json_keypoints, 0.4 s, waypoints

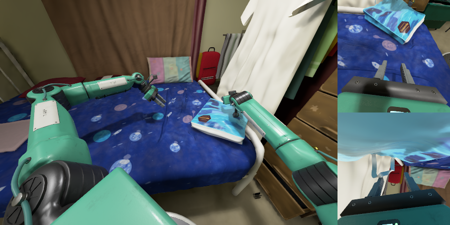R 898 146 144, 82 39 -41, -53 79 -30, 60. L 589 456 133, 36 -64 -68, -86 -50 1, 40. Camera 124 56 508, 64 49 -59, 61 -79 0
{"right": {"points": [799.2, 98.7, 193.4, 918.9, 114.3, 155.7, 876.5, 177.7, 131.8]}, "left": {"points": [545.2, 532.3, 214.1, 562.9, 440.7, 132.9, 614.4, 470.7, 132.2]}}

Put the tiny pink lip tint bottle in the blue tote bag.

{"right": {"points": [751.3, 75.0, 271.6, 865.1, 89.1, 218.2, 819.3, 150.9, 196.6]}, "left": {"points": [545.2, 532.2, 214.2, 562.9, 440.6, 133.0, 614.4, 470.6, 132.3]}}
